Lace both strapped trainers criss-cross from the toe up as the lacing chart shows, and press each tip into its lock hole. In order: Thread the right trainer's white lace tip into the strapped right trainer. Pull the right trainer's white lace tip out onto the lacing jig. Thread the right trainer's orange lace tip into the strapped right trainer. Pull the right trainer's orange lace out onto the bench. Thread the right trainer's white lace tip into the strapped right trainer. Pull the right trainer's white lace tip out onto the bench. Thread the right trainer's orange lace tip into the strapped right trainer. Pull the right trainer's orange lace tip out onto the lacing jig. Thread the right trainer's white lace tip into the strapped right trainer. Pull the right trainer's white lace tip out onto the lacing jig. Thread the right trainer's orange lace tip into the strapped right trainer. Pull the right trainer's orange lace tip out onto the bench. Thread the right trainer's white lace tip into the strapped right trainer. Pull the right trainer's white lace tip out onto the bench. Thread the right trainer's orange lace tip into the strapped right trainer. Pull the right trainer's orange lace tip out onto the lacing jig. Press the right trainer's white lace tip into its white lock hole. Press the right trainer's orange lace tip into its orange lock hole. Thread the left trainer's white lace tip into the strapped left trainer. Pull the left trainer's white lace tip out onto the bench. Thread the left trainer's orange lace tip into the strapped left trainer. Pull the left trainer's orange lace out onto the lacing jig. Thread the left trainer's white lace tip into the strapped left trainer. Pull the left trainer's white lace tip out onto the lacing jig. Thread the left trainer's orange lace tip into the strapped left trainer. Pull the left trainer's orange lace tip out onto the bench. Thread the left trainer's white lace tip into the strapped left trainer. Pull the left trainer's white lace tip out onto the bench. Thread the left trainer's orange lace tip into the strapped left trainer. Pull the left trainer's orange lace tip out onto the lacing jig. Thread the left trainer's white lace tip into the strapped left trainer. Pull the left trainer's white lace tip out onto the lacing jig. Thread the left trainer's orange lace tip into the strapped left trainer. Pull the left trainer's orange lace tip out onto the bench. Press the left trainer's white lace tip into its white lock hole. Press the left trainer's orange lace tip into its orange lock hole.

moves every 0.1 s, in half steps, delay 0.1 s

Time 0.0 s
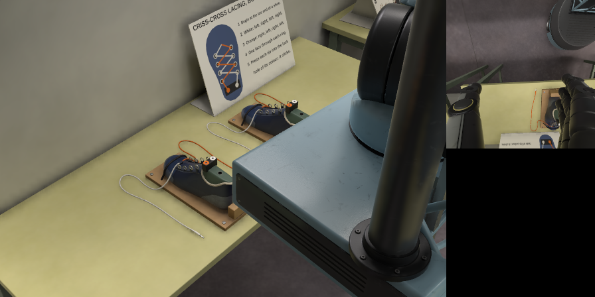C540 R623709580500600500425500434152t500408676i530590678m500590678r470590678e616547511

hold
Ri500503499r500503499
Ri500513494r500513494
Ri500520490r500520490
Ri500528482r500528482
Ri500522485r500522485
Ri500515489r500515489
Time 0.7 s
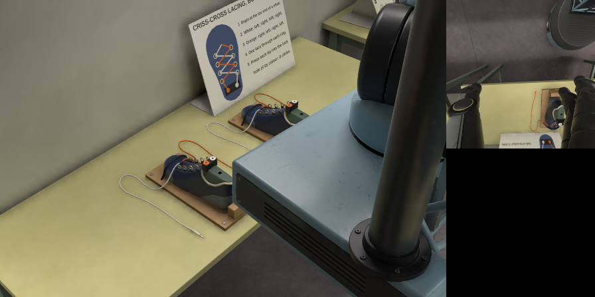C540 R623709580500600500425500434152t500407676i530613666m500590678r470613666e616547511

Ri500508494r500508494
hold
hold
R478492493t500504500m500497500
R443480482500502500500t500507500m500493500
R418470476500504500500t500510500m500490500
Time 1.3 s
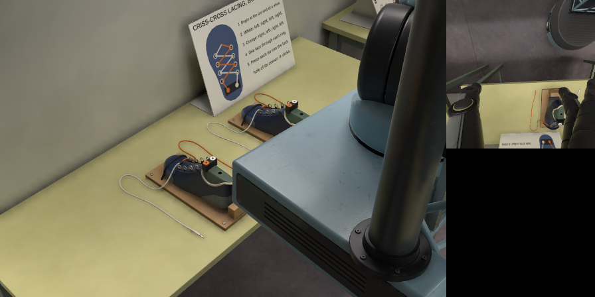C540 R622709579500600500425500434152t500408676i530625657m500589678r470625657e615546511

R410468473500506500500t500511500m500490500
R412468474t500510499m500490499
R414470475498504499500t500508499m500489499
R412470474497504500500t500507499m500489499
R410468473499504502500t500506500m500490500
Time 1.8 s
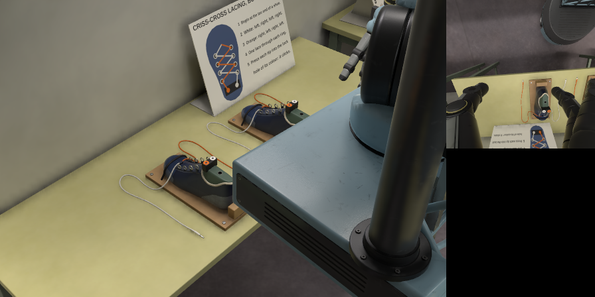C540 R600701573501600501422501437127t500423676i530625657m500573678r470625657e600534511

R412468474499504502500t500507500m500490500
R415470474500504500500t500507500m500489500
R412470474498504499500t500508500m500488500
R412468474497504500500t500509500m500488500
R414470475499504502500t500509500m500488498
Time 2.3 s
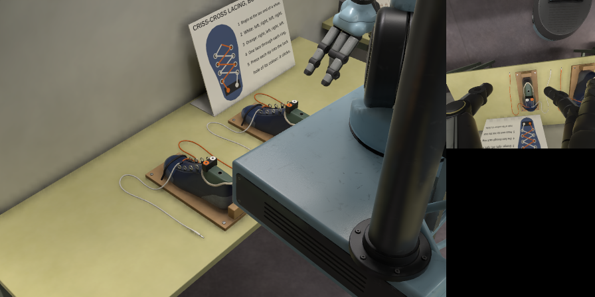C540 R577693566501600501420501440102t500432676i530625657m500557678r470625657e584524508

R416470475499504502500t500509500m500488493
R412470474499504502500t500509500m500488488
R411468476500504500500t500509500m500489485
R412470474500504500500t500509500m500490489e436472479
R412470474t500509497m500490494e440474477
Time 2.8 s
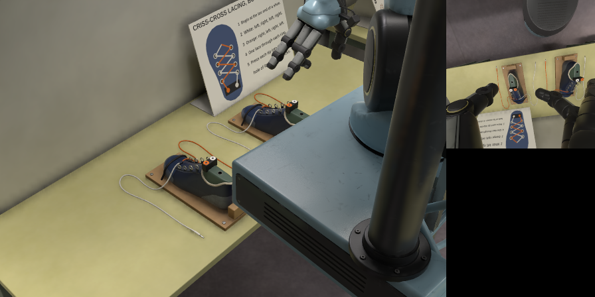C540 R554685559500600501418501443070t500444676i530625657m500537666r470625657e569516503

R412470474497504500500t500511492m500490498e445476476
R414470475497504500500t500512487m500490499
R414468475500504500500t500511484m500490499
R412470474500504500500t500510488m500495500
R412470474499504502500t500509493m500495500
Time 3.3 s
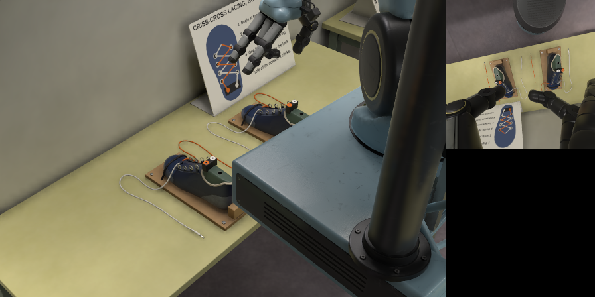C540 R532677553500600500416501446038t500461664i530625657m500523660r470625657e554509496

R414470475499504502500t500507498m500496500
R414470475500504500500t500506500
R412470474500504500500t500505501m500498500
R412468474t500506501
R414470475499504502500t500505500
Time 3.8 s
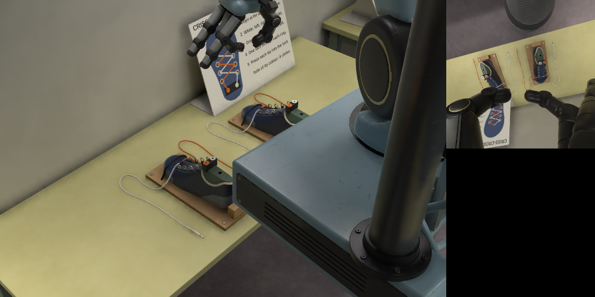C540 R508669546500600500413500450022t500471657i530625657m500517660r470625657e542505489

R436478482t500505500
R470490490t500505500
Rt500505500
Rt500501499m500498499
R502500501500500500500t500503498i500497503m500493497r500497503
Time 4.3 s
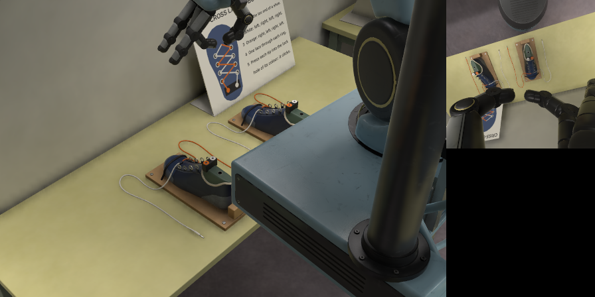C540 R495665542500600500413500451015t500478658i530625657m500517660r470625657e536503485

Rt500502500i500499500m500500501r500499500
Rt500502499i500499501m500497499r500499501
Rt500499501i500502498m500503502r500502498 B500500504
Rt500501501m500503501 B500500510
Rm500503501 B500500517
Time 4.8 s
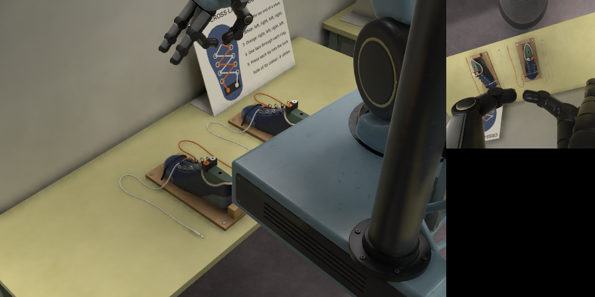C540 R495665542500600500413500451010t500481657i530625657m500514659r470625657e536503485

Ri500502498r500502498 B500500523
R498498499 B500500530
B500500536
R498500499 B500500543
B500500548
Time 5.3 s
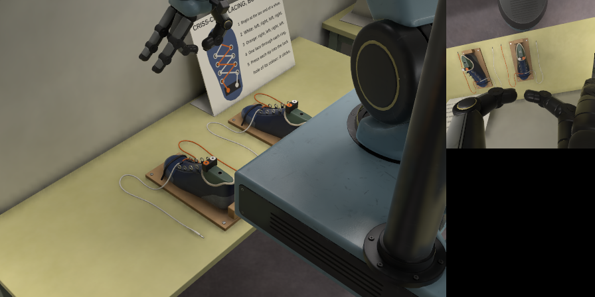C540 R483665534500600500417500444012t500481658i530623659m500516660r470623659e528503481

R498500499 B500500554
B500500559
B500500564
R500500497 B500500568
B500500571
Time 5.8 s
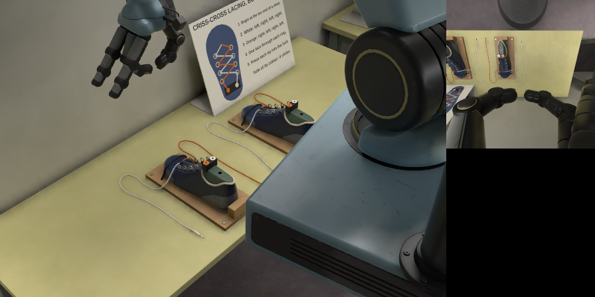C540 R458665514500600500430500428012t500481658i530623658m500516660r470623658e513503471

B500500575
B500500578
B500500580
B500500582
B500500583
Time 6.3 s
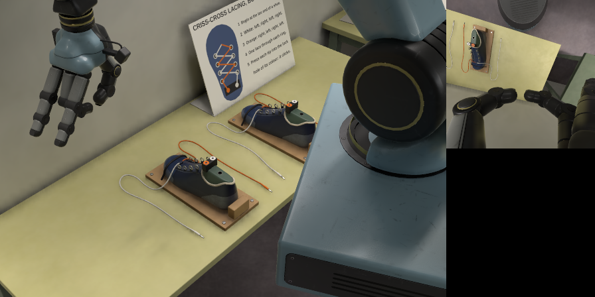C540 R431665478500600500452500412012t500481658i530623658m500516660r470623658e496503452

B500500584
B500500584
B500500584
B500500582
B500500581
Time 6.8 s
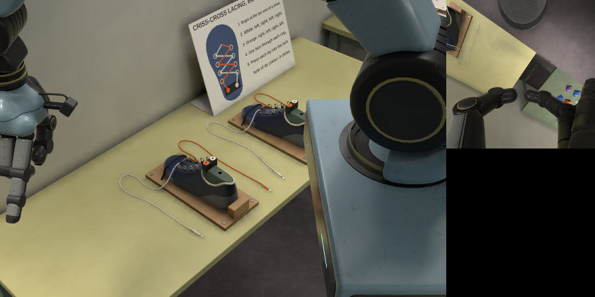C540 R414665432500600500481500402012t500481658i530623658m500516660r470623658e484503426

B500500579
B500500576
B500500572
B500500569
B500500565
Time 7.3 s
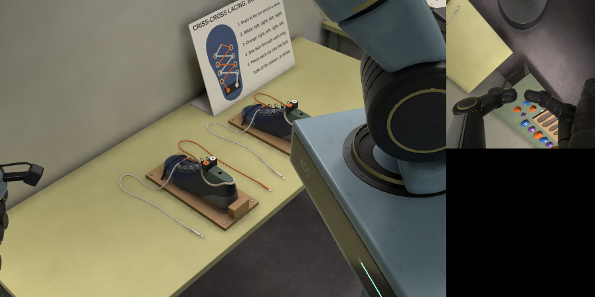C540 R412665387500600500509500400012t500481658i530623658m500516660r470623658e480503401

B500500561
B500500555
B500500550
B500500544
R499500502 B500500539
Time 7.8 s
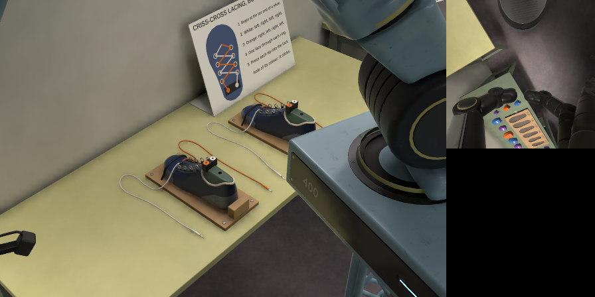C540 R418665353500600500530500405012t500481658i530623658m500516660r470623658e482503381

B500500532
B500500526
B500500519
R500500503 B500500512
hold
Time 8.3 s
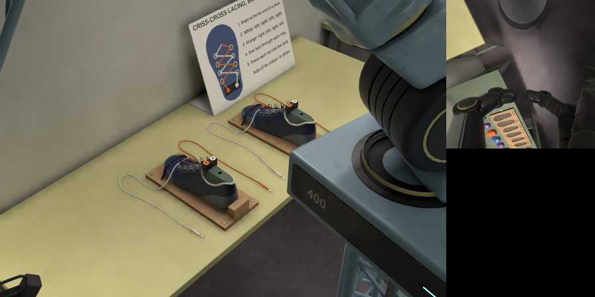C540 R424665336500600500540500408012t500481658i530623658m500516660r470623658e485503371

B495500501
R499498502 B485500500
B473500500
R505496504 B462500500
B452500500
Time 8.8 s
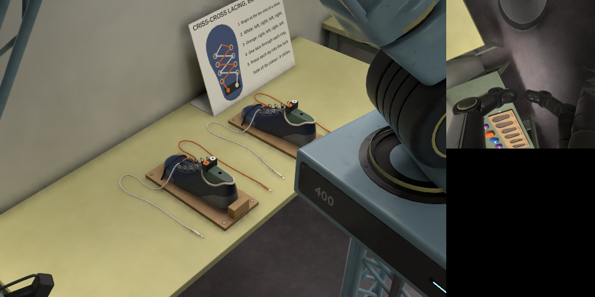C540 R429665338500600500541500409012t500481658i530623658m500516660r470623658e490503374

B444500500
B438500500
B433500500
B430500500
B430500500
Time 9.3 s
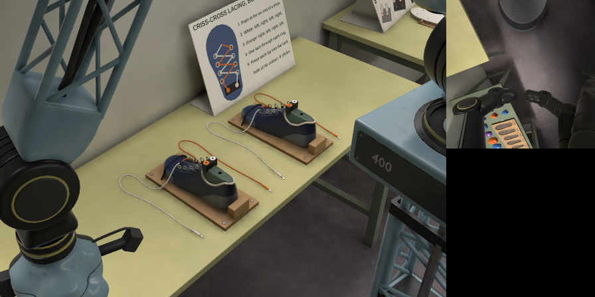C540 R453665356500600500541500409012t500481658i530623658m500516660r470623658e513503391

B433500500
B438500501
B444500501
B452500500
B462500500
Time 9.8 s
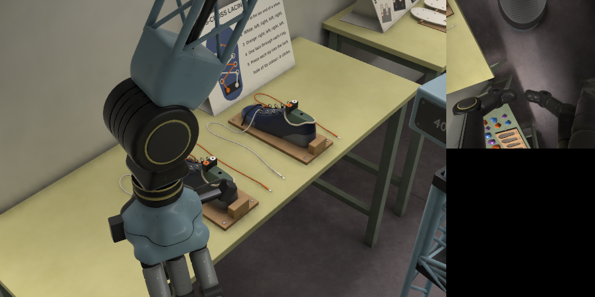C540 R480665375500600500541500409012t500481658i530623658m500516660r470623658e540503411

B473500500
B485500500
B495500498
B500500493
B501500485
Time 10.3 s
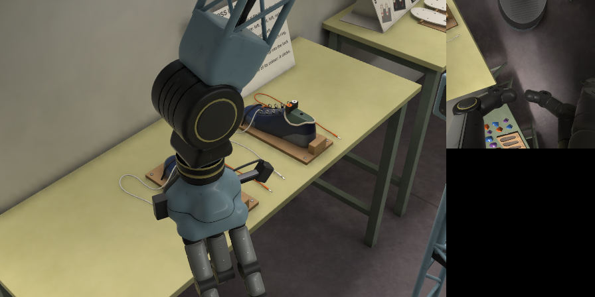C540 R490665383500600500541500409012t500481658i530623658m500516660r470623658e550503418

B501500477
B501500469
R499500502 B500500461
R499500502 B500500454
B500500447
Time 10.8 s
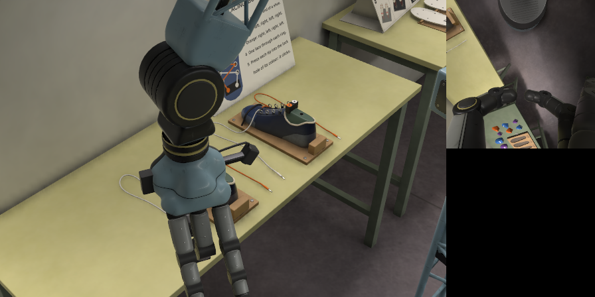C540 R485665396500600500533500406012t500481658i530623658m500516660r470623658e548503426

R500500503 B500500441
B500500436
R500500503 B500500431
B500500427
B500500423
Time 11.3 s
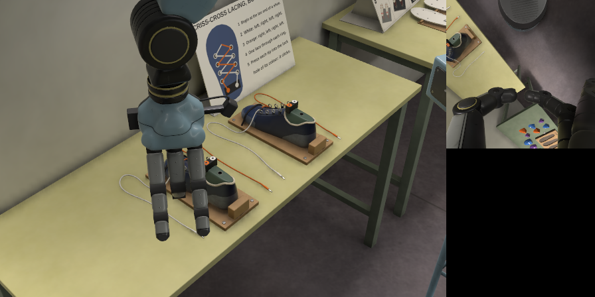C540 R477665431500600500512500401012t500481658i530623658m500516660r470623658e545503446

B500500421
B500500419
B500500418
B500500418
B500500418
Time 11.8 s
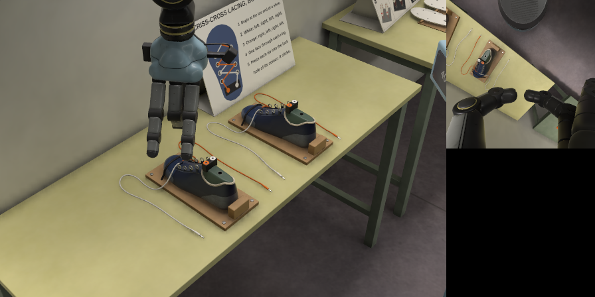C540 R479665477500600500483500401012t500481658i530623658m500516660r470623658e549503473

B500500420
B500500423
B500500426
B500500430
B500500434
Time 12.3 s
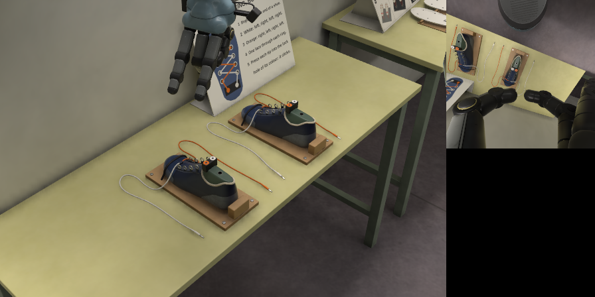C540 R494665521500600500456500410012t500481658i530623658m500516660r470623658e559503497

B500500440
B500500446
B500500453
R498500499 B500500459
B500500467
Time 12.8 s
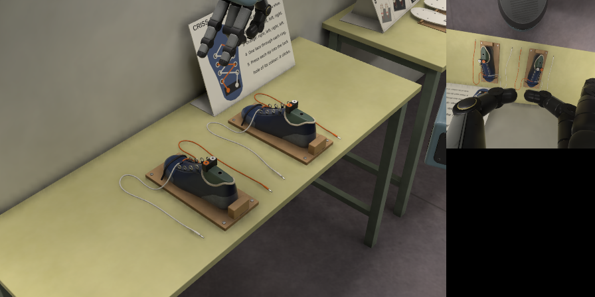C540 R512665549500600500438500422012t500481658i530623658m500516660r470623658e571503512

R498500499 B500500475
B500500483
R498498496 B500500491
hold
hold
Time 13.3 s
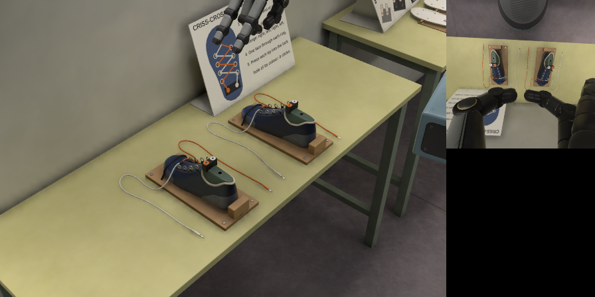C540 R521665559500600500432500427012t500481658i530623658m500516660r470623658e577503517

hold
hold
hold
R500508500e500508500
R500520500e500520500
